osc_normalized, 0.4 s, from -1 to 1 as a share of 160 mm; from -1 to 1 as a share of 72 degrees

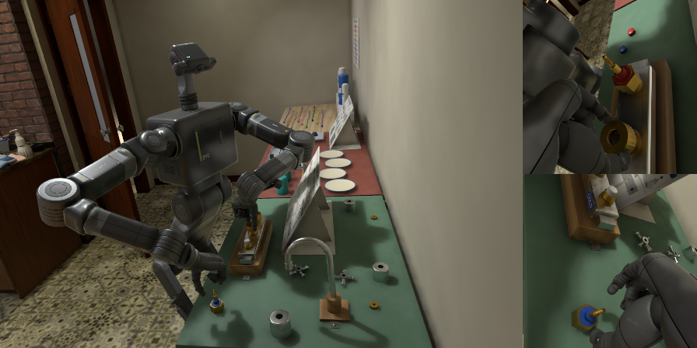R 313 -341 86, 0 0 -100, 19 98 0, 31, tips 15 15 124, 15 78 125, 6 43 74, -10 40 66, -21 39 60. L 232 -36 110, 0 0 -100, 83 -56 0, 22, tips 18 -19 125, 15 -68 125, 7 -45 63, -10 -42 57, -22 -41 51. Base. Camera 978 -911 747, -57 74 -36, 81 57 -11

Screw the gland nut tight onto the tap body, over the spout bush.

[0.000, 0.000, 0.000, 0.000, 0.000, 0.000, 0.36, 0.000, 0.000, 0.000, 0.000, 0.000, 0.000, 0.000, 0.000, 0.000, 0.000, 0.000, 0.000, 0.000, 0.000, 0.000, -0.001, 0.007, -0.001, -0.001, -0.002, -0.639, 0.85, -0.010, 0.005, 0.001, 0.000, 0.000, 0.000, 0.000, 0.000, 0.000, 0.003, -0.009, -0.010, 0.000, 0.000, 0.000, 0.000, 0.000, 0.000]
